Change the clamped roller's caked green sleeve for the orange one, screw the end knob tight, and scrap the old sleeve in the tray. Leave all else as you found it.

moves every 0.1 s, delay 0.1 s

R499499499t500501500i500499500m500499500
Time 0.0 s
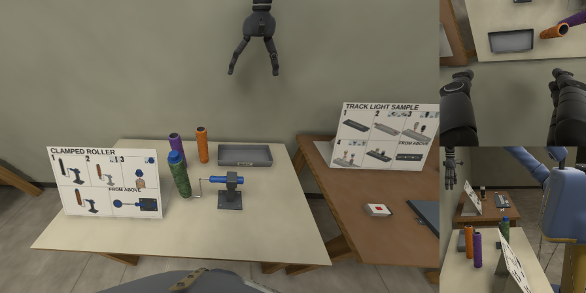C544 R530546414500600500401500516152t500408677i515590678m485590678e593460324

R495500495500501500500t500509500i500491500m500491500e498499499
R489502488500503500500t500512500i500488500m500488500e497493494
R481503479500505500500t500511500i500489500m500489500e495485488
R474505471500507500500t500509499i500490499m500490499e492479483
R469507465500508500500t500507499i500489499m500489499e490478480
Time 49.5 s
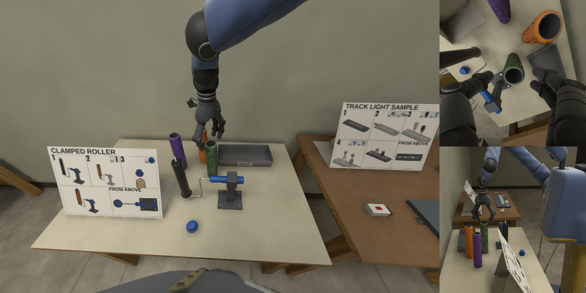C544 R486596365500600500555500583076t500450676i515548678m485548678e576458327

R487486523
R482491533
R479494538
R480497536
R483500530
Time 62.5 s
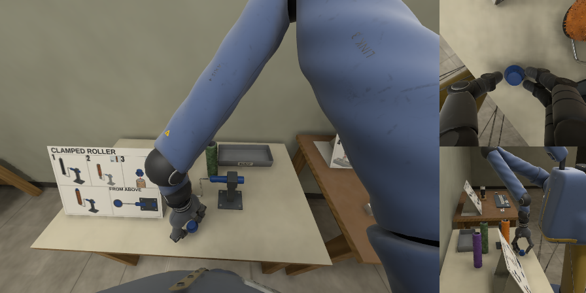C544 R468650301500600500556500583042t500468676i515533677m485533678e530489349

Rt500510500i500489500m500489500
Rt500512500i500488500m500488500
Rt500504500i500492500
Rt500508497i500494498m500493498
Rt500517492i500489495m500486494
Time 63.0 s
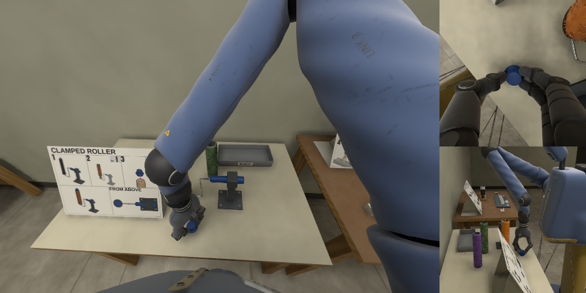C544 R468650301500600500556500583023t500477677i515521678m485523679e530489349

Rt500526487i500483492m500480491
R500498499t500522490i500486494m500481492
R500489499500499500500t500517493i500489496m500484494e505490496
R499478499500498500500t500516494e510480492
R499464500500496500500e518470486
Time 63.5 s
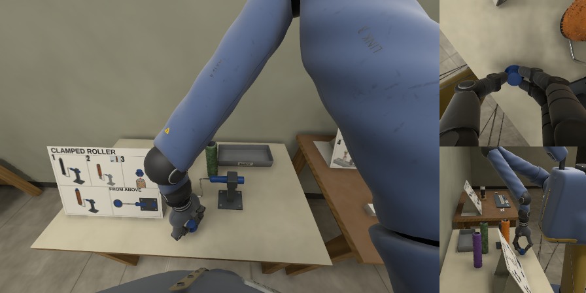C544 R468647301500600500555500584019t500479675i515520677m485523678e531487348

R499453500500493500500t500517494
R500447501500491500500t500518493i500488496m500483494
R499446503500490500500t500521491i500486495m500481493e532461476
R498445505500490499500t500524489i500484494m500479492e532462474
R497445506499490499500t500525489i500483494m500478492e532466473
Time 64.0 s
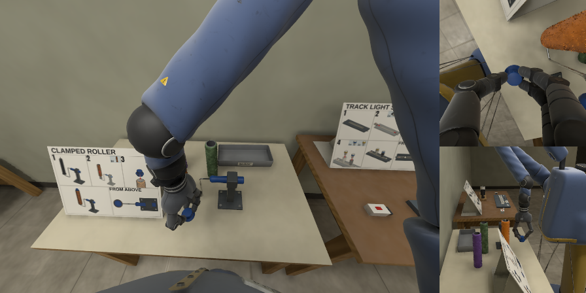C544 R468621302500600500542500591019t500479675i515520677m485523678e543467337

R496445508499490500500m500478491e532469473
R495446511499490500500e530472474
R494447515500490499500
R492449520500490499500
R490453527499491500500
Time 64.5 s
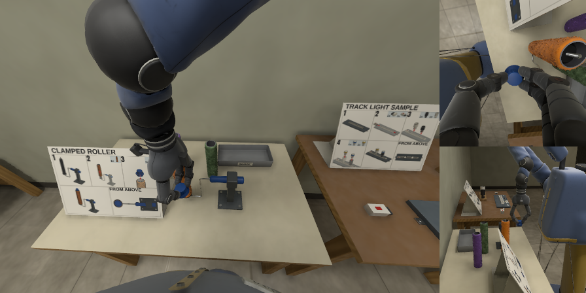C544 R466591309500600500523500597019t500480675i515520677m485523678e559450322

R489459534499491500500e509486482
R487466538500491499500e499487485
R486473536501491499500e494492491
R489487530501493500500e493498497
R493500522501495500500
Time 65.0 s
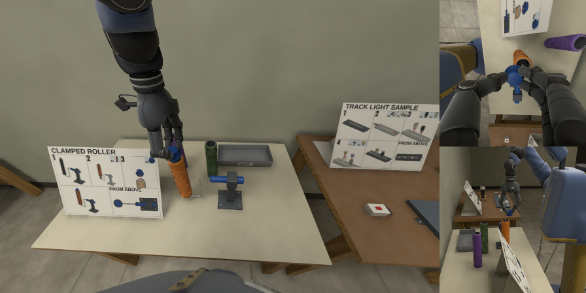C544 R460572328500600499506501600019t500480675i515520677m485523678e563442313

R496508511
R498510503500499500500t500522491i500485495m500479492
R499506500t500519492i500487496m500481493
R499501499501499500500t500516494i500489497m500483494
Ri500489496
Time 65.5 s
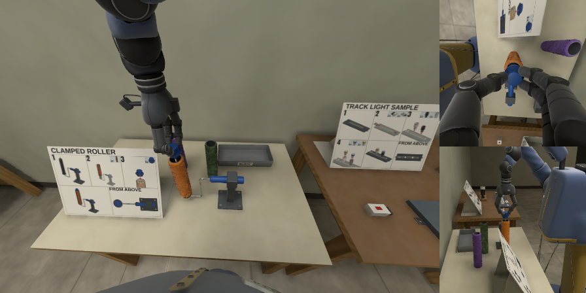C544 R459576332500600499503501600019t500480675i515520677m485523678e560444315

R498499499
hold
hold
R499502499
R498504499
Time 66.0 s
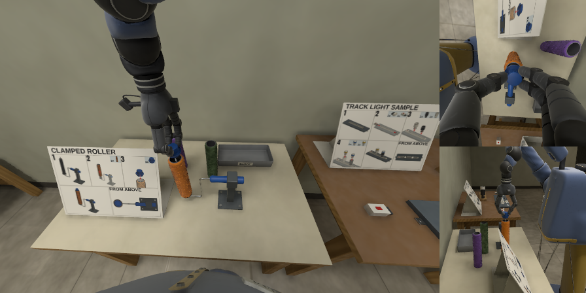C544 R459576333500600500502500600019t500479676i515520677m485523678e560444315

R498505499
R499504499
R499503498
R499503499
R499503499
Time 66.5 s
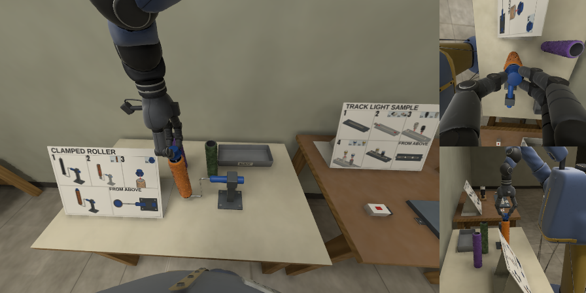C544 R459579332500600500502500600019t500479676i515520677m485523678e559445316

R499503499
hold
hold
hold
R498503499
R498506499
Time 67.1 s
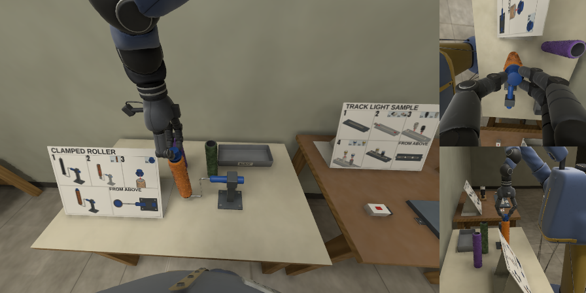C544 R459580332500600500502500600019t500479676i515520677m485523678e559446318

R499506499
R499504499500501500500
R498502498500506500500t500518492m500482493
R497501498501512500500t500521490i500487495m500480492
R496501498501521500500t500524489i500485494m500478491
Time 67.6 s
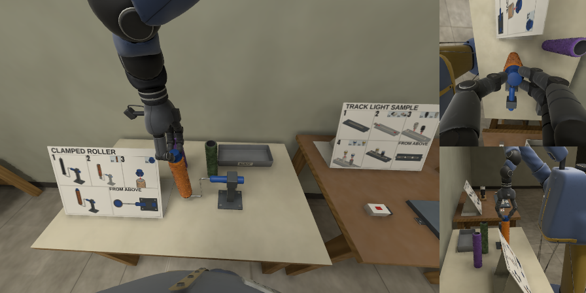C544 R459582332500600500509500600019t500479676i515520677m485523678e558447319

R496501498500530500500t500525489i500484494m500477491e502508509
R497501499499538500500t500524489e503510511
R497501499500545500500m500476491
R497501499500548500500
R497500499500548501500
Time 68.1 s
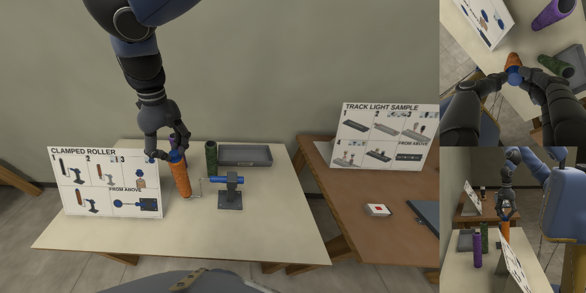C544 R458583333501600501570499572018t500480675i515520677m485523678e559451323

R498500499500548501500e505513512
R498501498499548500500
R498500498499548500500
R498500498500548500500e505513511
R498500497500548500500
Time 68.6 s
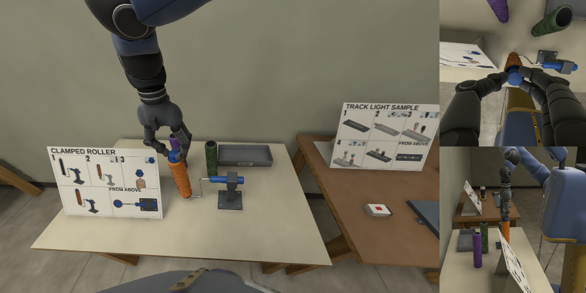C544 R458583333500600500599500489019t500480675i515520677m485523678e561458329

R498500497500548500500
R498500497500547500500e505513511
R498500496500547500500
R498500496500548500500e505513511
R498500496500548501500i500482493m500479492e505513510
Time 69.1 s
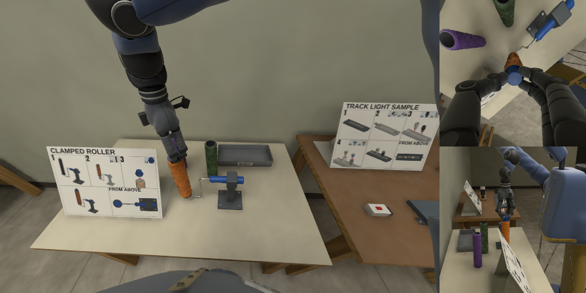C544 R459582334501600500552500415019t500480676i515520677m485522678e563464334

R497500496500548501500e504513510
R497500496499548500500e503514510
R496500496499548500500e502513509
R496500496500548500500e502513509
R496500496500548500500e502513510
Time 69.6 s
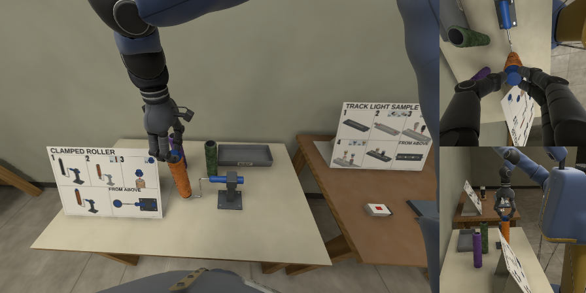C544 R459582333500600500464500407019t500479676i515518677m485521677e565469338

R496500497499548500500e502513509
R496500497499548500500t500526488i500485494m500481493e502513508
R496500497500548500500e502513508
R496500497500546500500e501512508
R496500497500544501500e501507505
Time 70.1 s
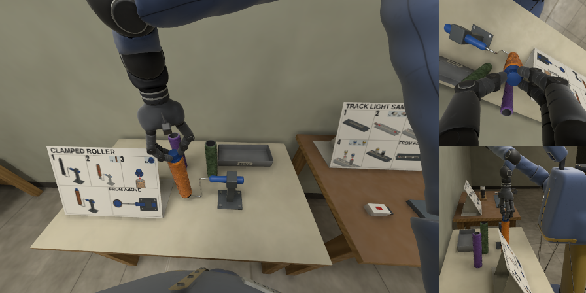C544 R459582332500600500404500471019t500478676i515518677m485521677e565475342

R496500497500544501500e501493496
R496500497500544500500e500493496
R496500497500538500500e501503501
R496500498499521501500e503506503
R496500498499507501500e503504503
